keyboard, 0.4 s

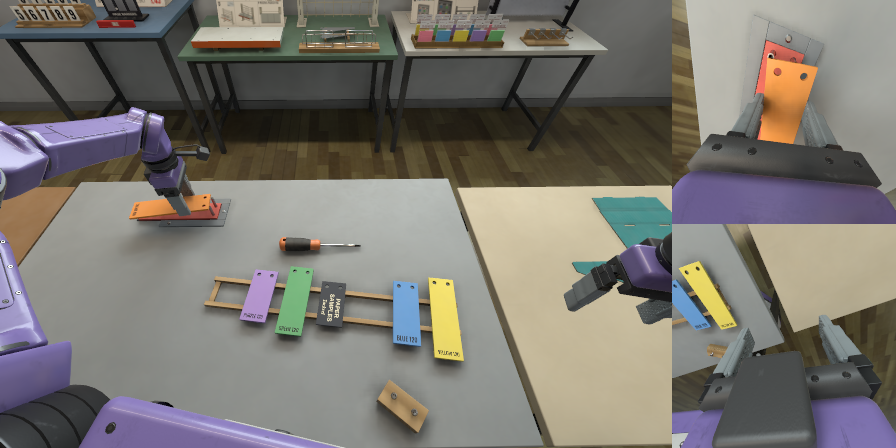R 416 429 180, 0 100 0, 98 0 -19, 94. L -386 564 516, 0 100 -1, 15 -1 -99, 54. Base. Camera 1448, 0 79 62, 100 0 0

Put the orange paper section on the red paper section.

L> a5 f1 w7 e3 x10
